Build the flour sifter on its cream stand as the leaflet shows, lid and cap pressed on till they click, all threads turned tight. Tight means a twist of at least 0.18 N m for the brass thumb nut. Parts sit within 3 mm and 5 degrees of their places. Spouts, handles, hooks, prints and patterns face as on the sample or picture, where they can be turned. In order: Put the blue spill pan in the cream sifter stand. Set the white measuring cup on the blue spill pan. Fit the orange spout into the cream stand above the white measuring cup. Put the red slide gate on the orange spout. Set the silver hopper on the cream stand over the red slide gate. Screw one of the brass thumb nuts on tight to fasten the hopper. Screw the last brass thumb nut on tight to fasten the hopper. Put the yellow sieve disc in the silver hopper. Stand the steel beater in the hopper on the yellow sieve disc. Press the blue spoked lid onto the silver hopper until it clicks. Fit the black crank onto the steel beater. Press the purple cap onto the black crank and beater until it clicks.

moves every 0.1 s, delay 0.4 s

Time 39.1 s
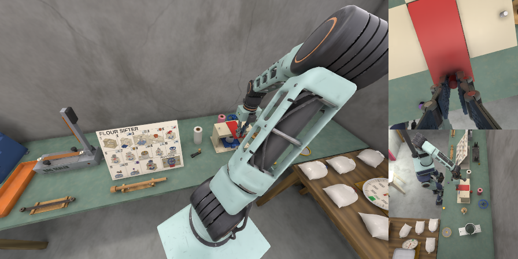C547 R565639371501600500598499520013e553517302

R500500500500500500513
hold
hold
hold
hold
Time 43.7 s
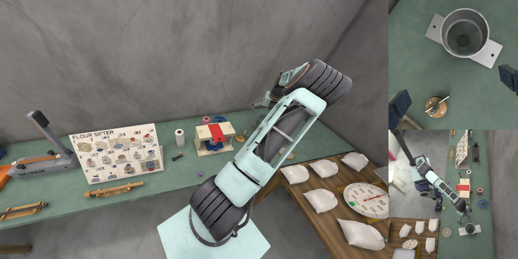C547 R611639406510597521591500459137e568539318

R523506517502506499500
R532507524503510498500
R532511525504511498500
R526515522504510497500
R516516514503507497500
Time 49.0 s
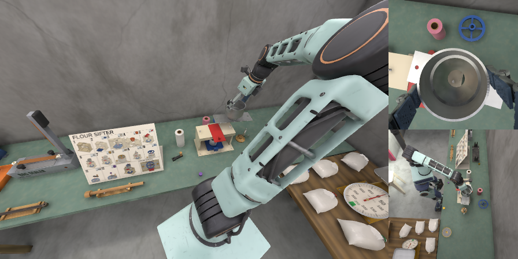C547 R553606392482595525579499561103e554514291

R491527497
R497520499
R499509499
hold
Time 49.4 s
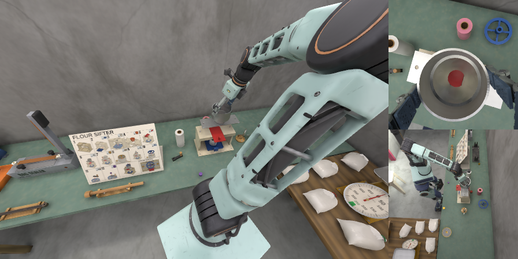C547 R535608385480595523575499566103e547509287

hold
hold
R500502501
R499506501501499500500
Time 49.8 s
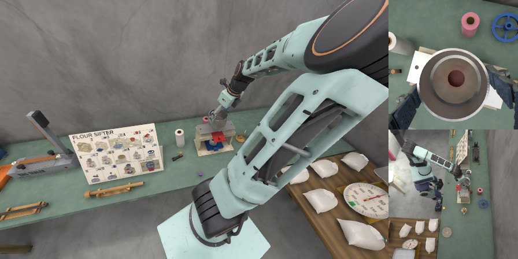C547 R533617384479595523575500566103e548510290

R499508500
R500508499500500500500
R500508499
R500507500
hold
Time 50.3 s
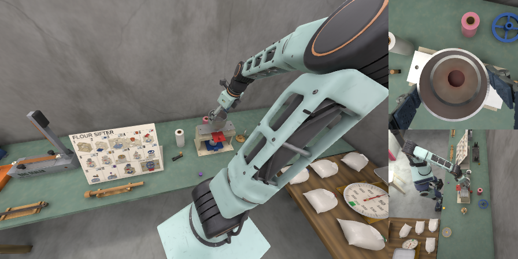C547 R532619384479595523575500567103e549511291

hold
R500500500
hold
R500499500
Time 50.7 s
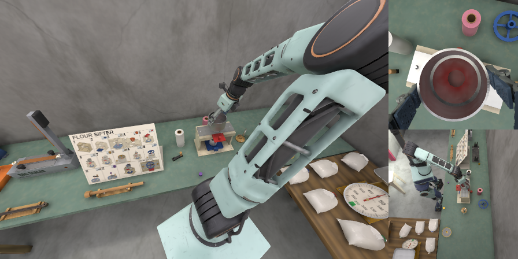C547 R532622384479595523575500566103e550512292

hold
R499500500500500500516
hold
hold
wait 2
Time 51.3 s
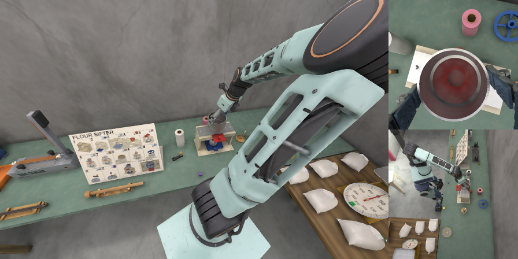C547 R532623384479595523575500567103e550512292

hold
hold
hold
R501494499
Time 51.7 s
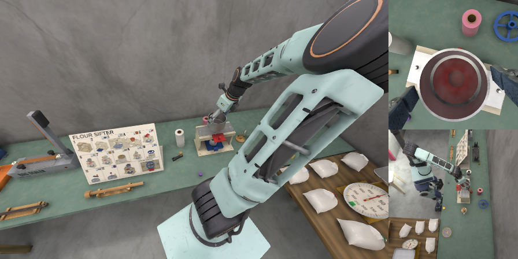C547 R532623384479595523575500567119e550512292

R503487497
R509482493499497498500
R516483487497494497500
R525495481496492497500
R534509475495492496460e512503491
R541520470495491495460
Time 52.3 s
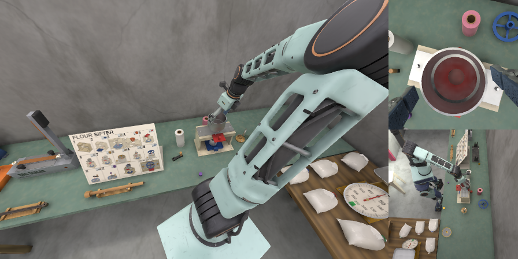C547 R533619383480595523574500567119e549511291

R543524468496490495460
R544526467496490494460
R544525467495490493460
R544526467495490493469
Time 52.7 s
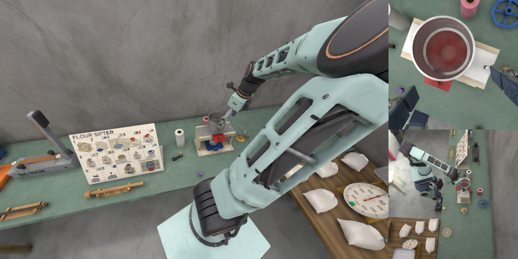C547 R545619374483597515566500575114e550510286

R544526468496490494500e516509492
R544527468497490493500e517510492
R543530469497491493500
R536537474497494495500
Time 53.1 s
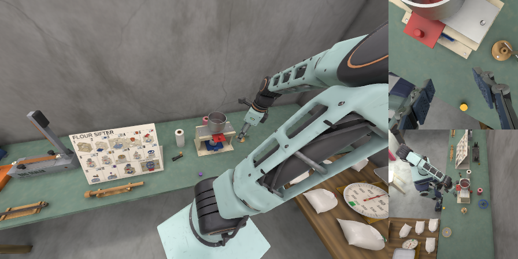C547 R565630360490599507553500585061e557513283

R529544479499496497500
R519546486500498498500
R510543492
R504532498
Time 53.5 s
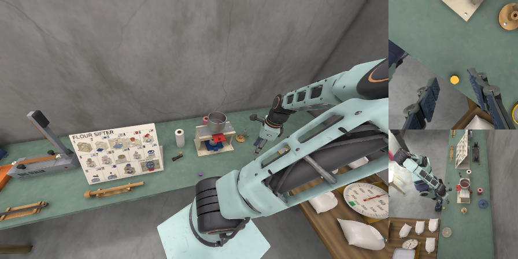C547 R583643346498600501541500591052e564517280

R502519500
R500509500
hold
hold
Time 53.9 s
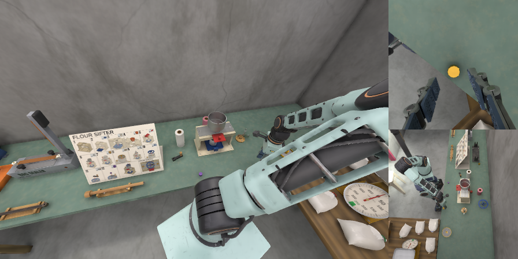C547 R591662340499600500538500592052e574526283

hold
R500508500
R500517500e509511506
R500521500
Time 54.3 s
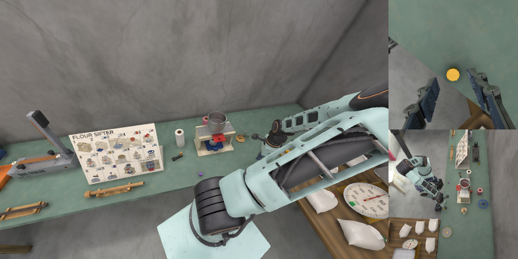C547 R591666340500600500538500592052e576528285

R501519500
R500511500
hold
R500500500
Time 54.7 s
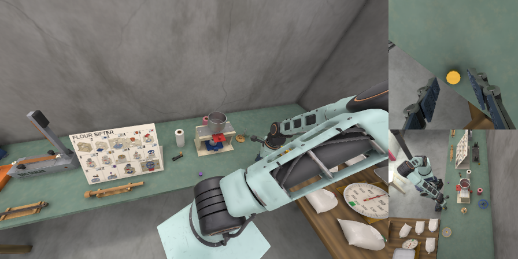C547 R591671340500600500539500592052e578531287

R500500500500500500468
hold
hold
hold
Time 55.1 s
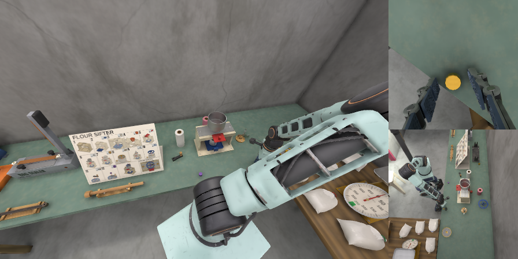C547 R591675340500600500538500592052e580534289

hold
hold
hold
hold
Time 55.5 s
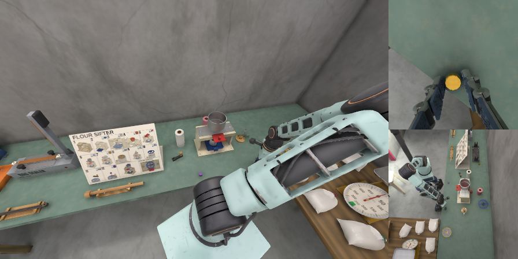C547 R591675340500600500539500592026e580534289

R500492500
R500484503500498500500
R500474511500490500500
R499467522500482500500
R497466538500474500500
